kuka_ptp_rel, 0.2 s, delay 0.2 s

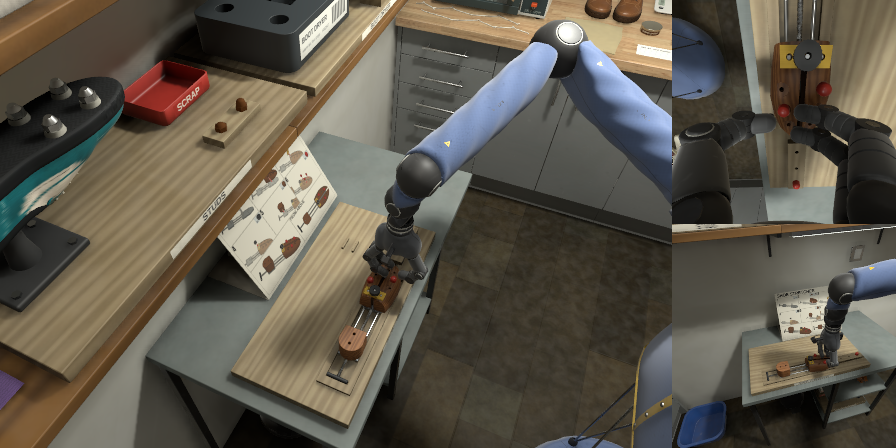R joints 117 27 -116 105 -72 19 172, 753 -102 86, 1 0 -100, 99 -10 1, 18, tips 0 -21 159, 15 21 160, -15 19 160. Torso joints 552. Base. Camera 536 659 1150, 29 -60 -74, -91 -41 -3

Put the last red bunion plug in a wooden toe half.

PTP_REL {A1 1.12, A2 2.21, A3 -1.43, A4 0.22, A5 0.13, A6 0.31, A7 -2.79}
